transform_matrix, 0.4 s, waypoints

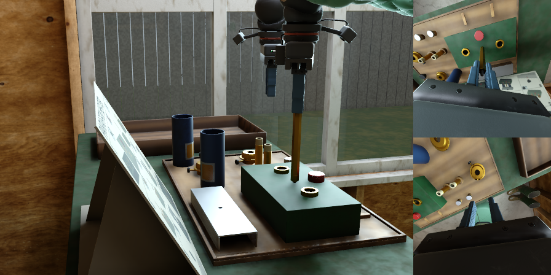R 773 -26 201, 0 0 -100, 18 -98 0, 29. L 699 304 223, 1 0 -100, 4 100 0, 13. Camera 690 1215 388, 19 -95 -24, -98 -20 -1
right matrix: 0.984 0.178 0.002 0.773 0.178 -0.984 0.000 -0.026 0.002 0.001 -1.000 0.201; gripper: 0.029
left matrix: -0.999 0.037 0.007 0.699 0.037 0.999 0.000 0.304 -0.007 0.000 -1.000 0.223; gripper: 0.013

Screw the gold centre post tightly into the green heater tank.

right matrix: 0.984 0.178 0.005 0.773 0.178 -0.984 -0.001 -0.026 0.005 0.002 -1.000 0.201
left matrix: -0.609 0.793 -0.007 0.698 0.793 0.609 -0.005 0.303 0.000 -0.009 -1.000 0.222; gripper: 0.006
